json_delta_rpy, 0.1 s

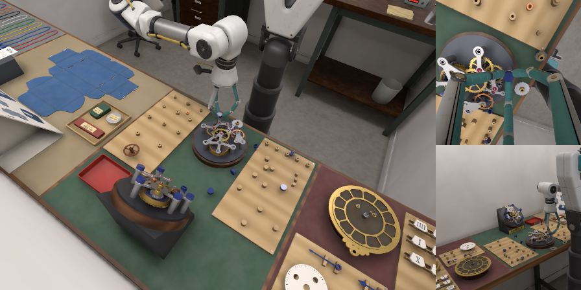R 275 -79 938, 0 1 -100, -99 16 0, 14, tips 0 -14 199, 13 7 199, -11 7 199. Camera 827 175 1547, -56 -25 -79, -50 86 8

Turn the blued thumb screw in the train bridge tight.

{"arm": {"position": {"x": 0.3, "y": 0.0, "z": 0.1}, "rotation": {"roll": 0.0, "pitch": 0.0, "yaw": -11.2}, "grip": 0.00}}
